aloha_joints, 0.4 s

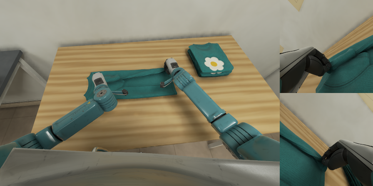R joints 30 14 -38 74 -13 -32 44, 617 -128 831, 43 6 -90, 89 14 43, 0, tips 15 43 122, 21 55 125, 5 55 125. L joints 19 23 -48 102 -36 -83 83, 491 222 847, 37 23 -90, -76 -49 -44, 0, tips 13 -48 121, 22 -51 124, 4 -55 125. Torso joints 361. Base. Camera 117 3 1401, 51 2 -86, 5 -100 0
[0.326, 0.407, -0.840, 1.772, -0.637, -1.455, 1.457, 0.00, 0.013, -0.048, 0.121, 0.022, -0.051, 0.124, 0.004, -0.055, 0.125, 0.523, 0.245, -0.655, 1.290, -0.220, -0.559, 0.764, 0.00, 0.015, 0.043, 0.122, 0.021, 0.055, 0.125, 0.005, 0.055, 0.125, 0.361, 0.000, 0.000, 0.000]

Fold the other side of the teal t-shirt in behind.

[0.316, 0.407, -0.842, 1.790, -0.644, -1.468, 1.453, 0.20, 0.016, -0.030, 0.125, 0.021, -0.063, 0.125, 0.004, -0.063, 0.125, 0.511, 0.254, -0.654, 1.321, -0.217, -0.574, 0.761, 0.22, 0.015, 0.029, 0.125, 0.021, 0.064, 0.125, 0.004, 0.063, 0.125, 0.361, 0.000, 0.000, 0.000]
